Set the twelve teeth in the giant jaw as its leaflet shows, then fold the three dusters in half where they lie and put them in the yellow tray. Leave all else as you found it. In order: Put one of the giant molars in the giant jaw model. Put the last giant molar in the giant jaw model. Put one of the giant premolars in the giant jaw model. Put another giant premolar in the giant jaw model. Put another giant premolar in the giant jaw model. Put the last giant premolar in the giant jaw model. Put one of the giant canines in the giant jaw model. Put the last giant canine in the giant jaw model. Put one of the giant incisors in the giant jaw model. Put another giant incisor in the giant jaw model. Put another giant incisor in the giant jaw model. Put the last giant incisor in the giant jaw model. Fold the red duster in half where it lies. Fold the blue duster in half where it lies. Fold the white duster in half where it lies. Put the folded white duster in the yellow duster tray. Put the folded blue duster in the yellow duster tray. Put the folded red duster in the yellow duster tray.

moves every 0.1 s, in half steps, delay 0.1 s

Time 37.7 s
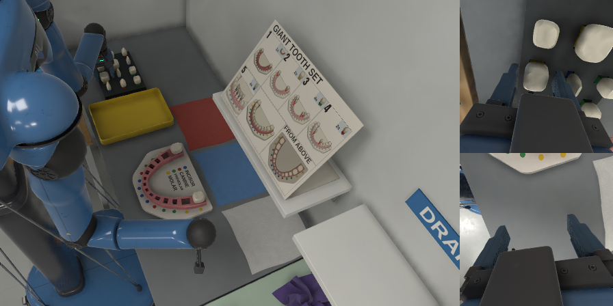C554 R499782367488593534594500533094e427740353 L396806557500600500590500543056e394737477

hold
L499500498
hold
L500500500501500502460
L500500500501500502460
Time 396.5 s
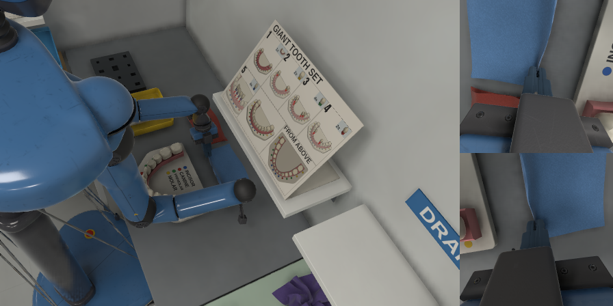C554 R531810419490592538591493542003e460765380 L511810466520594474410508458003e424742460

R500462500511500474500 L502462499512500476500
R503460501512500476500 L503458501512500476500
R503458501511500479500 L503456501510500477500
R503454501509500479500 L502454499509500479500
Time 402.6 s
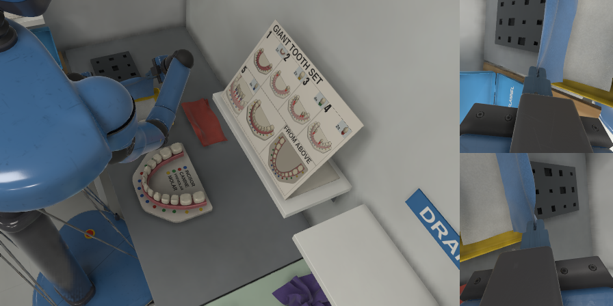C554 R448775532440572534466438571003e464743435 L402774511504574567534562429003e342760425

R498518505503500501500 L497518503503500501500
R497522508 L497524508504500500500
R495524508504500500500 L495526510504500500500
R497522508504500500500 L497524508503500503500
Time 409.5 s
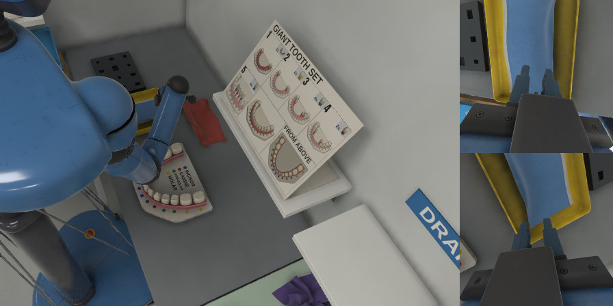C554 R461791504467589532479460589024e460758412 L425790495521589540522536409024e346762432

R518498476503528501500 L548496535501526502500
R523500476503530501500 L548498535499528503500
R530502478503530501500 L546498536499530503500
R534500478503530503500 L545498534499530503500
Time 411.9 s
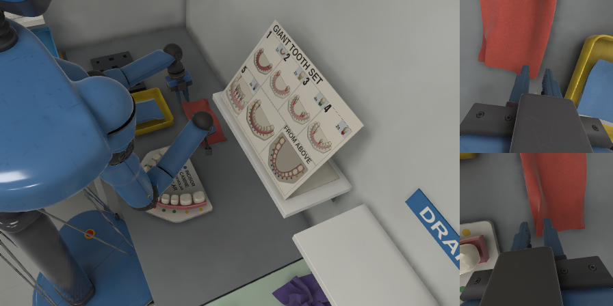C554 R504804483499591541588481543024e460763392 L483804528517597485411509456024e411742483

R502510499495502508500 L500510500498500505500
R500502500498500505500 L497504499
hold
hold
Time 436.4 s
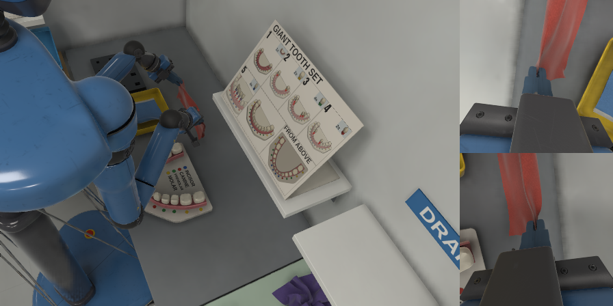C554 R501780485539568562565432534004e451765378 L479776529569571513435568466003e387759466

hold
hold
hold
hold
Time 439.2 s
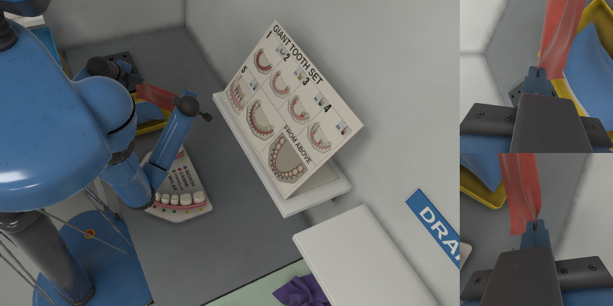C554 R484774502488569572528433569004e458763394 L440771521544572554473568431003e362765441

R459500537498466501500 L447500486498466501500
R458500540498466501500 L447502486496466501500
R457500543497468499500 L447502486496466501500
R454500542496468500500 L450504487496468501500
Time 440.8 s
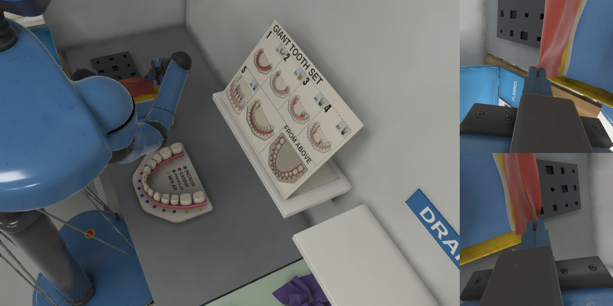C554 R447777533441573535466439571004e463744435 L403773512493577564534562429003e350763432

R499500498 L500500500
hold
hold
hold
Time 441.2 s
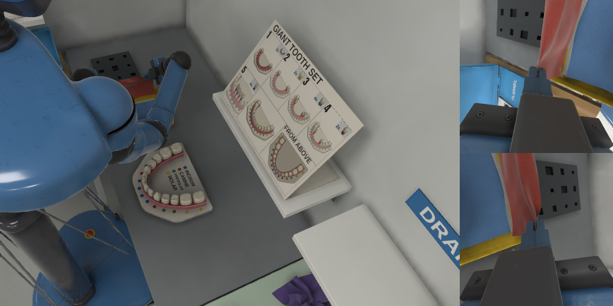C554 R446777533441573535466438571004e463744435 L403773512492577564534562429003e350763432

hold
hold
hold
hold
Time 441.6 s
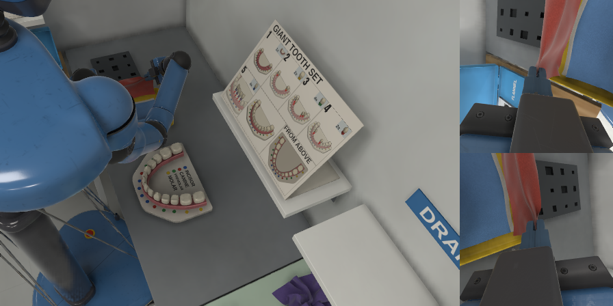C554 R446777533441573535466439571004e463744435 L403773512492577564534562429003e350763432

hold
hold
hold
hold
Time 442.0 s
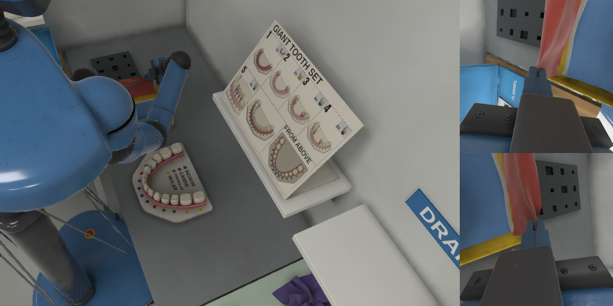C554 R446777533441573535466439571004e463744435 L403773512492577564534562429003e350763432

hold
hold
R500500500
R501504502 L498504501
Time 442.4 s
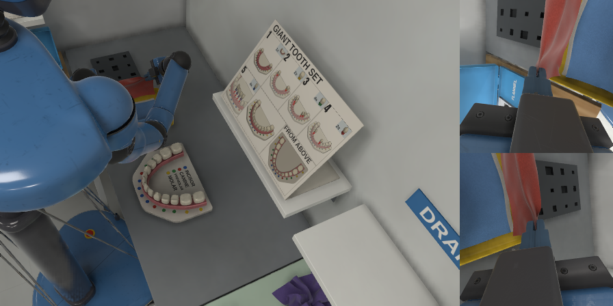C554 R446777533441573535466439571004e463744435 L403773512492577564534562429003e350763432

R499508503502500499500 L498508501
R499514503 L499516503503500501500
R497522503503500501500 L498522505
R498524505505500502500 L497524503503500501500
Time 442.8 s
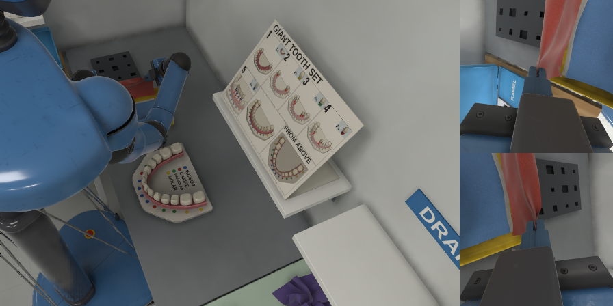C554 R446779533442573536466438571004e463744435 L403776513492576564534562430003e349763431

R499524503 L498524501504500500500
R502520493503500501500 L502520495
R507514484 L507514484
R511510479 L510510477
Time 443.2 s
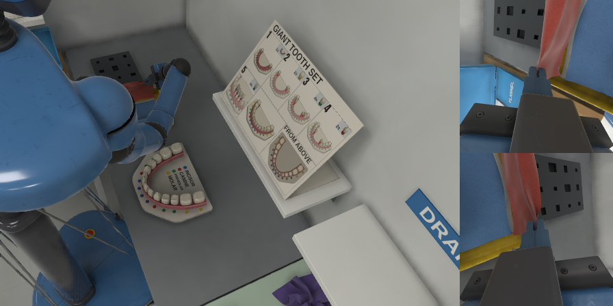C554 R446784533441571537467436569004e463745433 L402781513492575566534564431003e346762429

R511510474 L513508473
R513508473497500499500 L514508471498500501500
R514508471495500498500 L514510471496500500500
R513510472495500498500 L514512471495500498500
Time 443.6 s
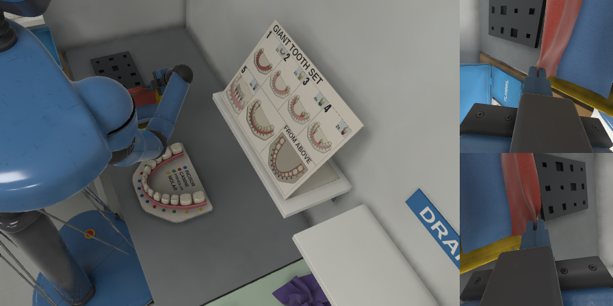C554 R449787528441571537467436570004e464748429 L405783507492575566534564431003e343762431

R513512472495498498500 L514512469494500496500
R513514472493498498500 L514514469492500497500
R512514476492500497500 L513516472492500497500
R511520479492500495500 L512520476492500495500
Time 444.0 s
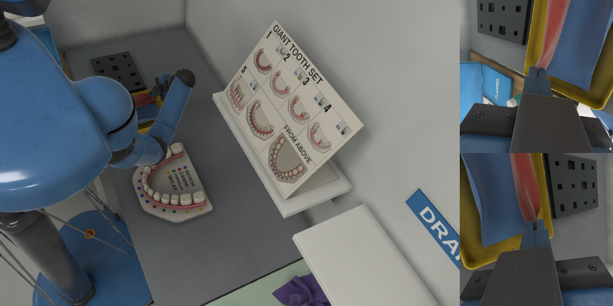C554 R452789522442574534466440572004e464750425 L408786500493578562535560428003e342761433

R508520482490500495500 L511522479490500495500
R505516485492500497500 L509516484492500497500
R503510492494500496500 L505510492495500498500
R501506497
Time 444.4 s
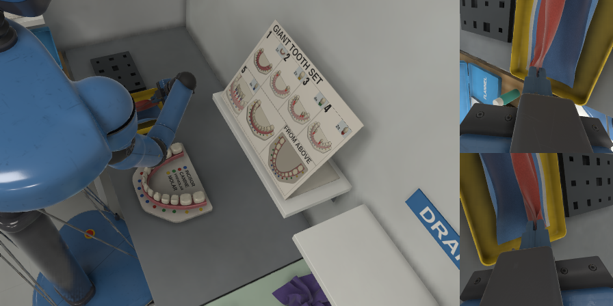C554 R454793518444578529464446576004e464751424 L411790496496582557537555425003e341761434

R500500500
L500500500
hold
hold
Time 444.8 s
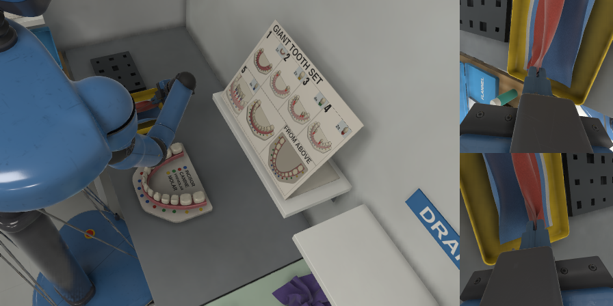C554 R454794517445579528463447577004e464751424 L411791495496583556537553424003e341761434

hold
R500504496 L500504496
R503508492 L503508492497500499500
R506512489498500501500 L506514487
R508516486497500499500 L509520484497500499500
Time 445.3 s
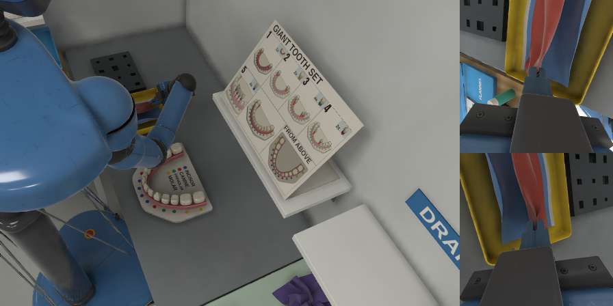C554 R454795516445579528463447577004e464752423 L412792494496583555537553424003e341761434

R507522484497500497500 L508524482497500497500
R507522484495500498500 L508524482497500497500
R505520485 L508526482495500498500
R506520487497500497500 L507526484495500498500
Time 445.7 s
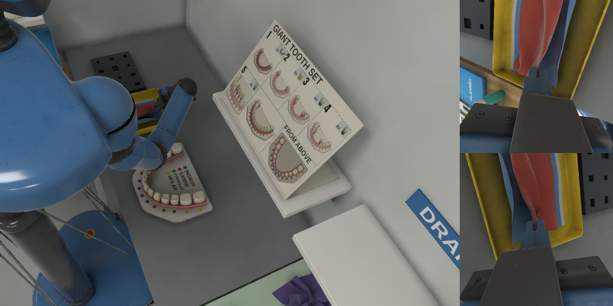C554 R456800513446580525463450578004e464752422 L413798490498584554538550422003e340761435

R506520487495500498500 L507524484495500498500
R506516489495500498500 L507522484495502498500
R506514489495500498500 L506520487495502498500
R505510490495500498500 L505518490495500498500
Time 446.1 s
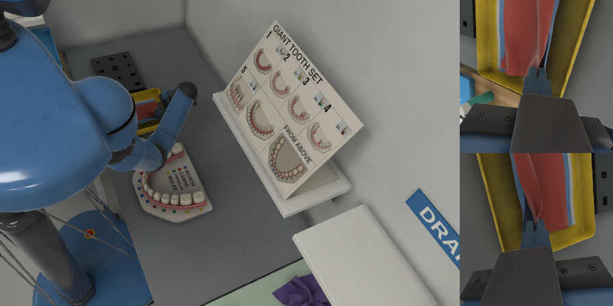C554 R457804510447582523462453580004e464753421 L415803487499586550538547420003e339761436

R502506493497500497500 L504512494
R501504497497500499500 L503506497497500499500
L501502497497500499500
hold
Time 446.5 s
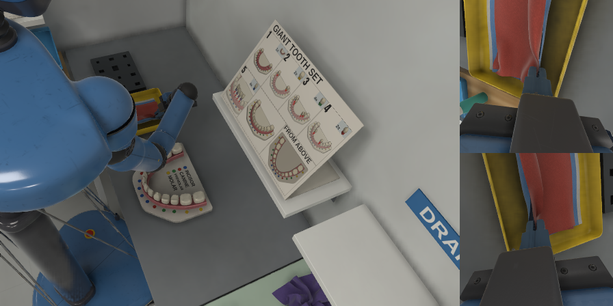C554 R458806509448583521461456581004e464753421 L416806486500588548539544419003e339761436

hold
R499500498500500500518 L498500501500500500512
hold
hold
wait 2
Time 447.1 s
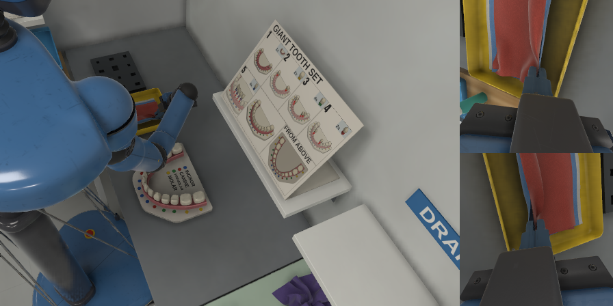C554 R458806509448583521461456581010e464753421 L416806486500588548539544419006e339761436

hold
hold
R500498500
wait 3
R500496500 L500496500
R500492500 L501492497
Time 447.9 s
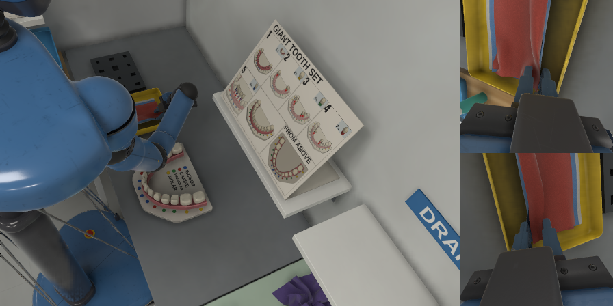C554 R458805509448583521461456581022e464753421 L416806486500588548539544419015e339761436

R499486498501500497500 L501486497
R501480497 L500478500
R501474497501502497500 L500472500
R500470500501504497500 L501468497
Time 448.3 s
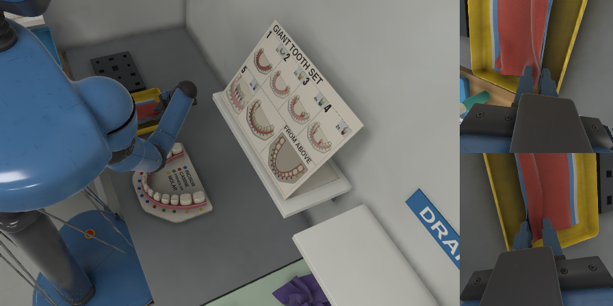C554 R458802509449584521461456581022e464753420 L416803485500588548539544419015e339761436

R500466500502506495500 L501466497500502500500
R500464500502506495500 L500464500500504500500
R499472498500504496500 L500472500
R499482498501504497500 L501482497500502500500
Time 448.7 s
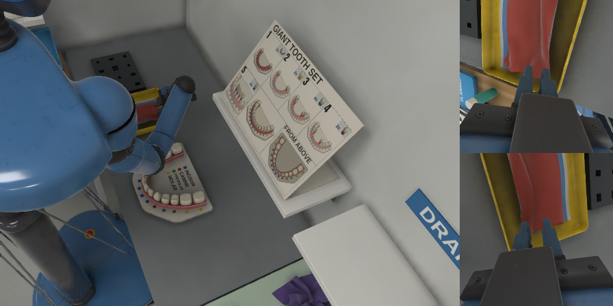C554 R458795509453585524463456582022e463755418 L416795485501588548538544419015e340761436

R498492501 L500490500
L500496500
hold
hold
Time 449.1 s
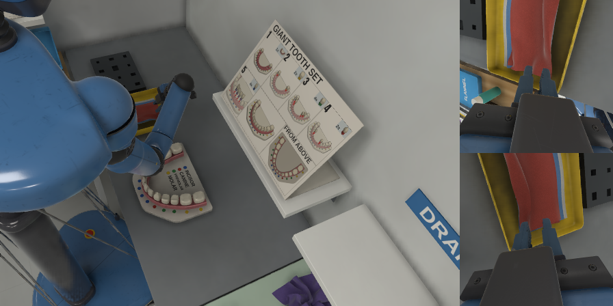C554 R458793509455585526464456582022e462755418 L416792485501588548537544418015e341761437

R499498498
R499490498e500492500 L500492500e500492500
R500478500e500478500 L500478500e500478500
R500466500e500464500 L500464500e500466500
R500454500e500460500 L500454500e501460502
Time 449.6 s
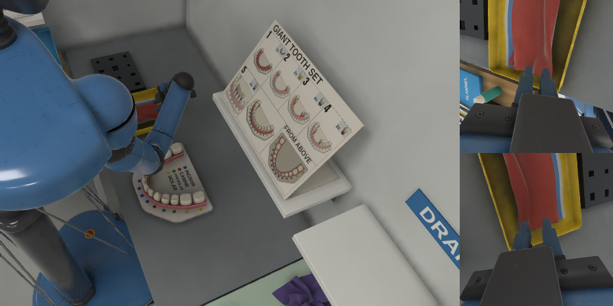C554 R458790509454585526464456582022e462753418 L416790485501588548537544418015e341759437

R500448500e501458502 L500448500e503460501
R500454500e501460502 L500454500e501460502
R500458500e500460500 L500458500e500460500
R500460500e500460500 L500462500e498460501
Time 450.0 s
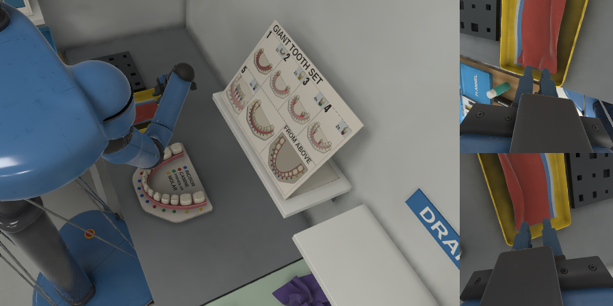C554 R458780509455585526464456582022e462743418 L416779485502588548537544418015e341750437

R500460500e500460500 L500462500e498460501
R500460500e500460500 L499460498e498460501
R500460500e500460500 L499460498e498460501
R500462500e500460500 L500462500e498460501
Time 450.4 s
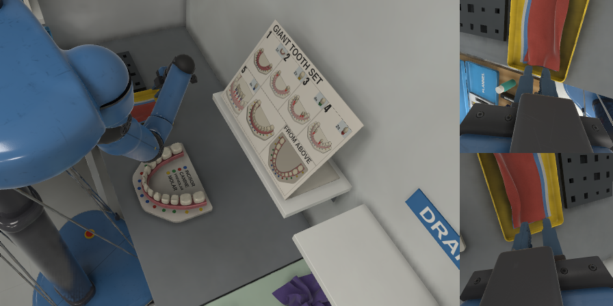C554 R458771509455585526464456582022e462734418 L416770485501588548537544418015e341741437

R500468500e499460498 L500468500e497458499
R500480500e499470498 L500482500e496468500
hold
R499500498 L500498500
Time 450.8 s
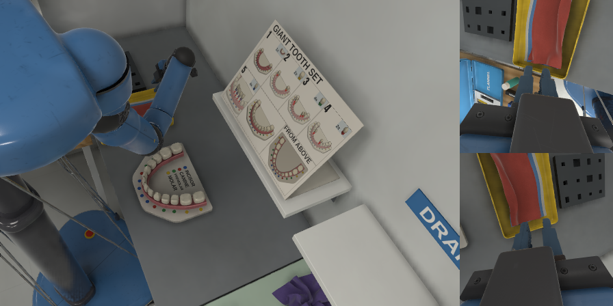C554 R458764509455585526464456582022e462726418 L416764485501588548537544418015e341733437

hold
hold
hold
R504498488499502498540 L500498500500500500540
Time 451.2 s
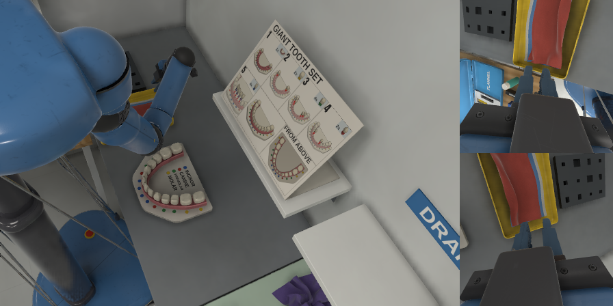C554 R458764509455585526464456582022e462726418 L416764485501588548537544418015e341733437

R506496472500508496540 L500498500500500500540
R513494452499514492540 L500498500500500500540
R520492434498518490540 L499500498500500500540
R522492425498520490540 L499500498502500499540
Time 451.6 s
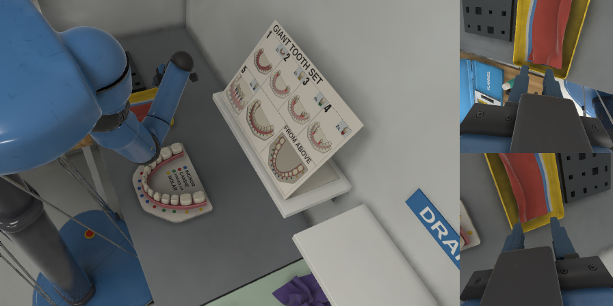C554 R460763501461587528468458585051e461729411 L416764485501588548537544418033e341733437

R525492422498522490536 L499498498502500499540
R525494422498522488500 L500498500500500500540
R528496423496522489500
R529496425495522491500
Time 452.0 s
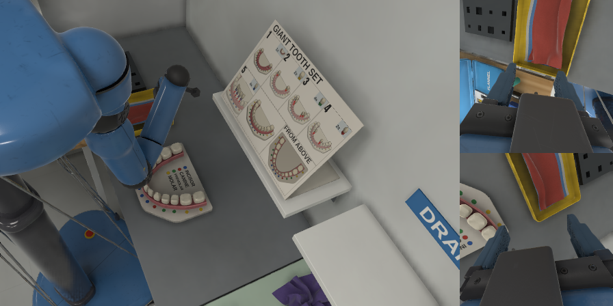C554 R466762483473591533480461590094e457735395 L416764485502588548537544418070e340733437

R529496425495522491500
R531498426495522491500
R533500425495522491500
R536500426493522492500
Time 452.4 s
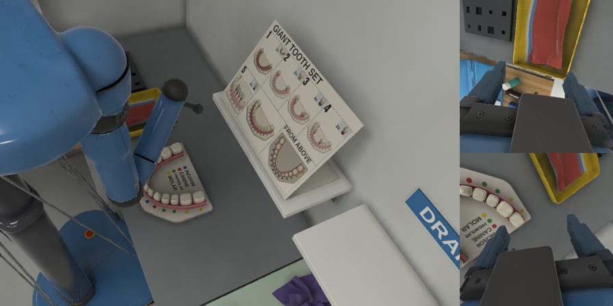C554 R473761466485593533493465594094e452736381 L416764485502588548537544418094e340733437

R538500427493522494500
R542500430493522494500
R545500433493522494500
R549500434493524494500
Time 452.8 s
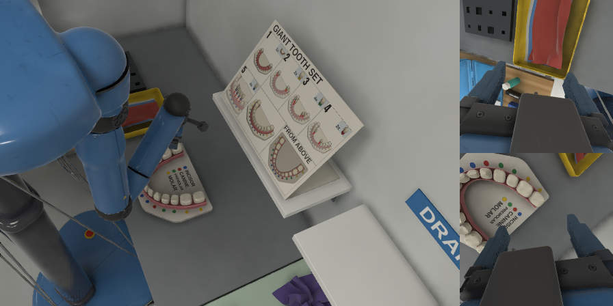C554 R482761450495595531508470595094e446736370 L416764485502588548537544418094e340733437

R551500433492524495500
R554500434492522495500
R557500437492522497500
R559502441492522497500
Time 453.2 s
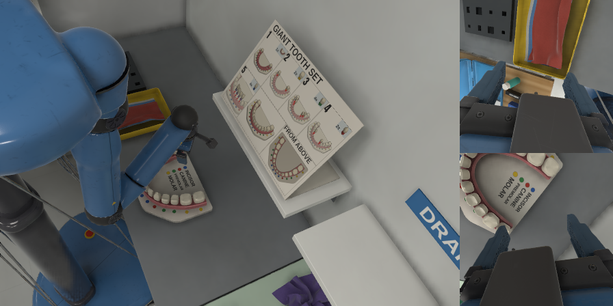C554 R493761435504596526524474593094e441735367 L416764485502588548537544418094e340733437

R556502446492522497500
R542500460493516498500
R527500475496510500500
R515500488
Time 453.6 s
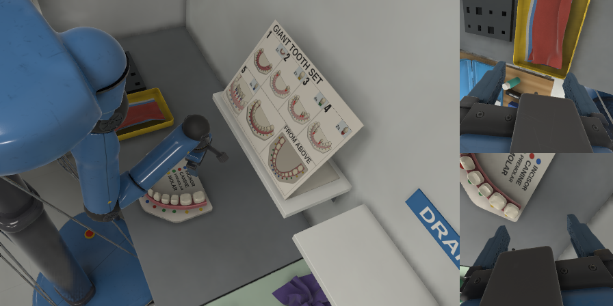C554 R504761425508597521537478590094e440735369 L416764485502588548537544418094e340733437

hold
hold
hold
hold
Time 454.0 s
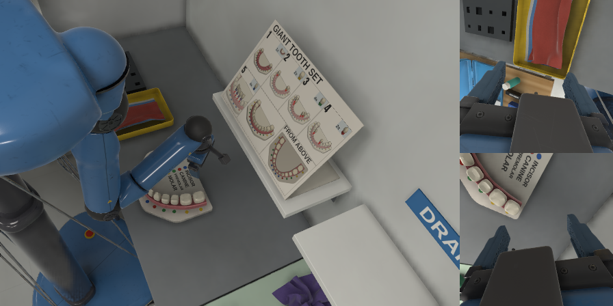C554 R505761424508598520538478590094e440736370 L416764485502588548537544418094e340733437

hold
hold
hold
hold
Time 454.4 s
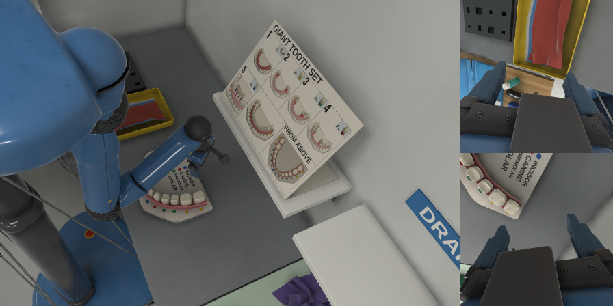C554 R505761424508598520538478590094e440736370 L416764485502588548537544418094e340733437

hold
hold
hold
hold
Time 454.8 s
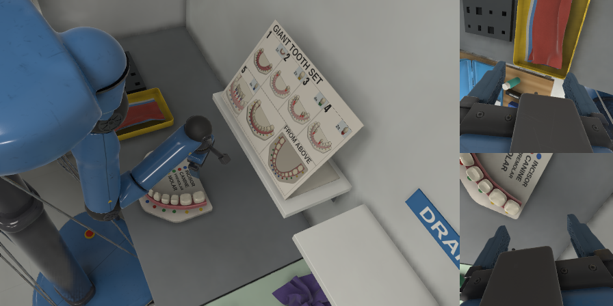C554 R505761424508598520538478590094e440736370 L416764485502588548537544418094e340733437

done
